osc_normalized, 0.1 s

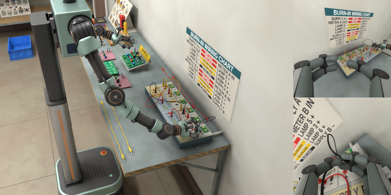R 597 -482 92, 94 17 -29, -6 -76 -64, 0, tips 0 -7 130, 12 6 131, -12 -1 129. L 423 148 323, 77 -54 -33, -57 -82 0, 18, tips 0 18 130, 12 -17 130, -12 -17 130. Base. Camera -94 -1556 1197, 27 76 -59, 94 -34 0

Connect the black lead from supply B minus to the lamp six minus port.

[0.000, 0.000, 0.000, 0.000, 0.000, 0.000, 0.99, 0.000, 0.000, 0.000, 0.000, 0.000, 0.000, 0.000, 0.000, 0.000, 0.000, 0.000, 0.000, 0.000, 0.000, 0.000, 0.71, 0.000, 0.000, 0.000, 0.000, 0.000, 0.000, 0.000, 0.000, 0.000, 0.000, 0.000, 0.000]
